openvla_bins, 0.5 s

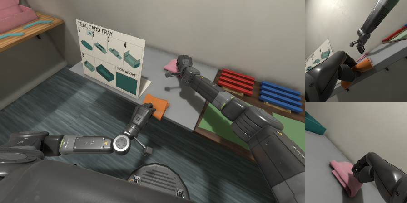R 162 -221 766, 1 -2 100, -1 -100 -2, 0, tips 13 45 121, 22 52 126, 3 52 125, -12 51 121, -27 53 109. L 0 47 622, 39 -18 90, -30 90 31, 4, tips 15 -35 125, 21 -54 127, 3 -54 127, -13 -49 122, -28 -49 110. Base. Head 14 52. Camera 1356, -1 -57 -82

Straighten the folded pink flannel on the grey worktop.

129 135 145 128 128 128 0 128 128 128 128 128 128 129 128 128 128 126 128 128 127 128 128 128 128 128 128 128 0 128 128 128 128 128 128 128 128 128 128 128 128 128 128 128 128 128 128 128 128
